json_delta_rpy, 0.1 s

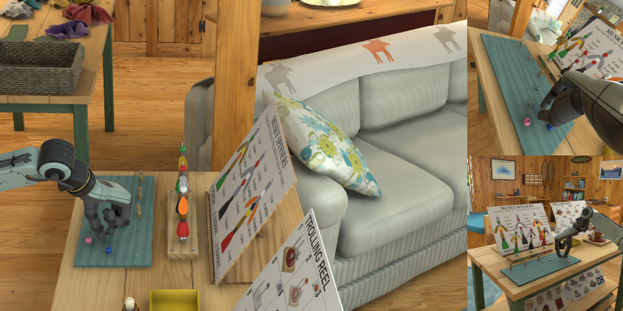R 582 -164 922, -1 3 -100, 97 25 0, 0, tips 19 43 149, 22 69 151, 8 52 83, -14 49 74. Camera 199 -1578 1865, 39 80 -45, 91 -42 5

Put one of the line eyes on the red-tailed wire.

{"arm": {"position": {"x": 4.8, "y": -2.1, "z": 12.5}, "rotation": {"roll": 0.0, "pitch": 0.0, "yaw": -1.9}}}
